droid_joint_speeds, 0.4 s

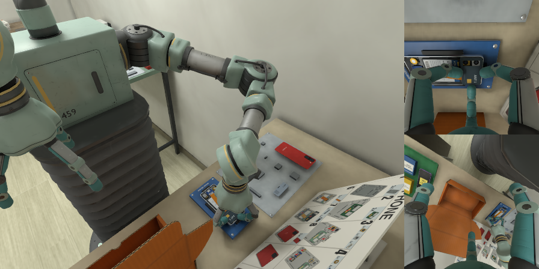R joints 151 27 -126 131 -66 71 145, 312 -120 299, 0 0 -100, 0 100 0, 142, tips 0 -82 147, 71 41 147, -71 41 147. L joints 77 36 -92 101 -133 99 65, 486 170 14, -1 0 -100, 87 49 0, 34, tips 0 25 132, 22 -14 132, -21 -13 132. Torso joints 399. Base. Camera 684 -86 608, -57 48 -66, 67 75 -4

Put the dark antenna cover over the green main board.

[0.00, 0.00, 0.00, 0.00, 0.00, 0.00, 0.00, 0.00, 0.000, 0.000, 0.000, 0.000, 0.000, 0.000, 0.000, 0.000, 0.000, 0.00, 0.00, 0.00, 0.01, 0.00, 0.00, 0.01, 0.73, 0.000, 0.016, 0.003, 0.015, -0.006, 0.003, -0.013, -0.008, 0.003, 0.000, 0.000, 0.000, 0.000]
